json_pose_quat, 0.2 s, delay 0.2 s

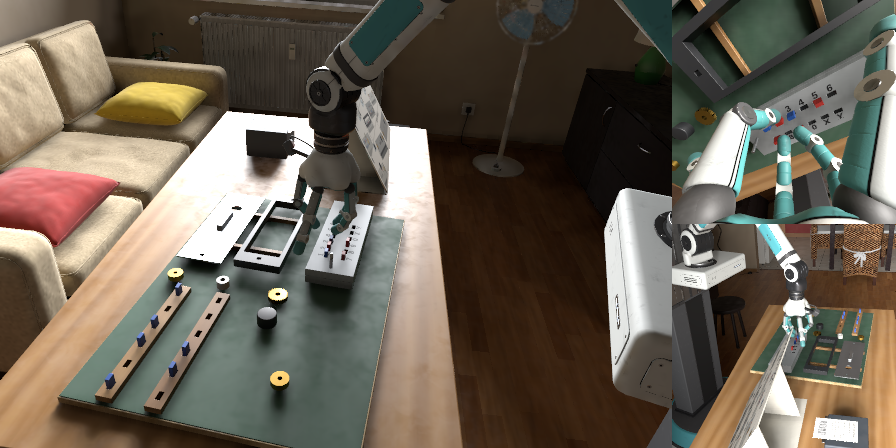R 601 -113 90, 0 0 -100, -95 -30 0, 25, tips 0 -20 146, 112 -36 130, 12 17 146, -12 16 146, -111 -36 131. Base. Camera 300 638 591, 30 -79 -53, -92 -38 5
{"arm": {"position": [0.601, -0.113, 0.090], "rotation": [0.001, 0.805, -0.593, -0.002], "gripper": 0.025, "thumb": [0.000, -0.020, 0.146], "index": [0.112, -0.036, 0.130], "middle": [0.012, 0.017, 0.146], "ring": [-0.012, 0.016, 0.146], "little": [-0.111, -0.036, 0.131]}, "base": [0.000, 0.000, 0.000]}

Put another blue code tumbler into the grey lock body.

{"arm": {"position": [0.644, -0.059, 0.098], "rotation": [0.000, 0.967, -0.255, -0.001], "index": [0.113, -0.036, 0.129], "ring": [-0.012, 0.017, 0.146], "little": [-0.113, -0.036, 0.128]}}
